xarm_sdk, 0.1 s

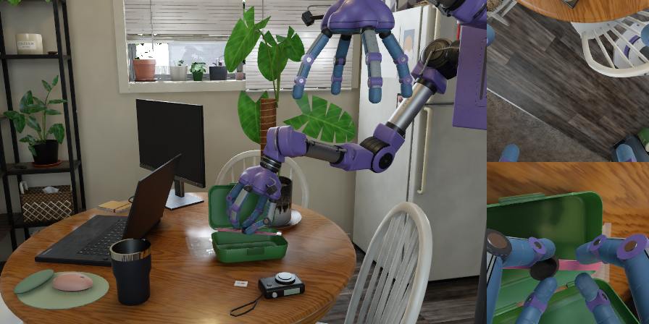R 726 -434 853, 42 -18 -89, 27 -91 31, 39, tips 0 -33 178, 25 0 175, 0 25 175, -33 1 178. L 723 -45 1252, 0 -1 -100, -50 -86 0, 195, tips 0 110 179, 110 0 179, 0 -110 179, -110 0 179. Camera 1389 515 1299, -56 -80 -22, -81 58 -1
right.set_servo_cartesian([726.0, -434.1, 853.5, 160.6, -19.7, 23.1])
right.set_gripper_position(168)
right.move_thumb(0.0, -33.0, 177.8)
right.move_index(25.1, -0.1, 174.9)
right.move_middle(0.1, 25.1, 174.8)
right.move_ring(-33.3, 1.4, 178.2)
left.set_servo_cartesian([723.5, -45.0, 1252.0, 179.8, -0.4, -30.1])
left.set_gripper_position(850)
left.move_thumb(0.0, 109.8, 178.8)
left.move_index(109.9, 0.0, 178.8)
left.move_middle(0.0, -109.9, 178.8)
left.move_ring(-109.9, 0.0, 178.8)

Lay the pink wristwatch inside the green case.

right.set_servo_cartesian([726.4, -434.8, 846.4, 161.4, -18.9, 22.4])
right.set_gripper_position(102)
right.move_thumb(0.0, -28.4, 175.9)
right.move_index(24.8, -0.1, 174.7)
right.move_middle(0.1, 24.8, 174.6)
right.move_ring(-25.7, -4.7, 175.4)
